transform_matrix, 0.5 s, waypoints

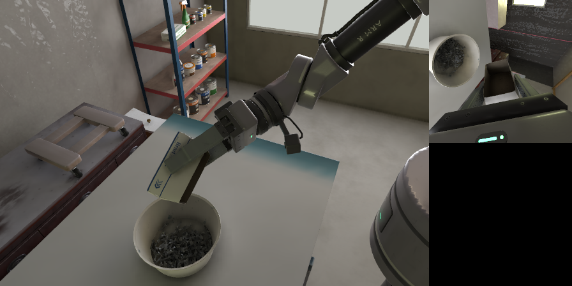R 510 385 1519, 48 81 -34, -25 50 83, 71. Camera 260 621 1874, 44 -60 -67, -83 -55 -5
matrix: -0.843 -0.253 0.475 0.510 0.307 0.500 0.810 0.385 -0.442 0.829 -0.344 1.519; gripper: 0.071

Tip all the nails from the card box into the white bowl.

matrix: -0.891 -0.019 0.453 0.495 0.399 0.441 0.804 0.360 -0.215 0.897 -0.386 1.539; gripper: 0.066
